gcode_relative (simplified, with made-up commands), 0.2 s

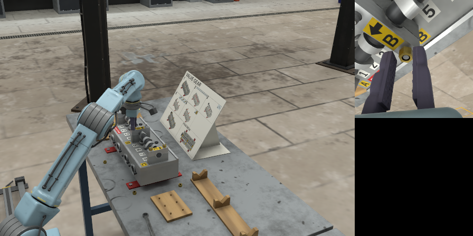R 544 372 184, -1 -1 -100, -54 -84 1, 20. Base. Camera 83 -1005 922, 39 81 -43, 90 -43 1

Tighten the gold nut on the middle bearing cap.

G91 G1 X0.9 Y-0.1 Z-0.8 A-0.1 B-0.2 C1.8 S20.2
